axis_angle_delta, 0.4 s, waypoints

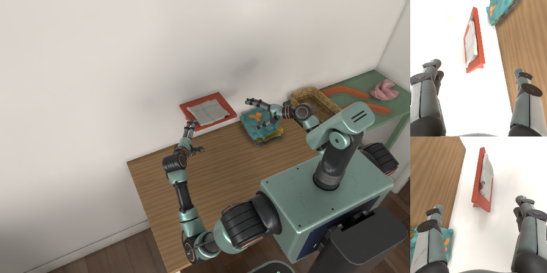R 618 -149 325, 67 64 -37, 34 17 92, 126, tips 0 -75 146, 12 74 147, -12 74 146. L 615 159 325, 70 -61 -37, -35 16 -92, 126, tips 0 76 145, 12 -74 146, -12 -74 147. Base. Camera -229 469 1297, 62 -27 -74, -43 -90 -3

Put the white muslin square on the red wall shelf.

right position: -0.2 -2.1 -1.7; rotation: 0.07 -0.83 0.55 10.0; thumb: 0.0 0.0 0.0; index: 0.0 0.0 0.0; middle: 0.0 0.0 0.0
left position: -0.7 1.8 -1.7; rotation: -0.04 -0.85 -0.53 9.7; thumb: 0.0 0.0 0.0; index: 0.0 0.1 0.0; middle: 0.0 0.0 0.0
base: 0.0 0.0 0.0
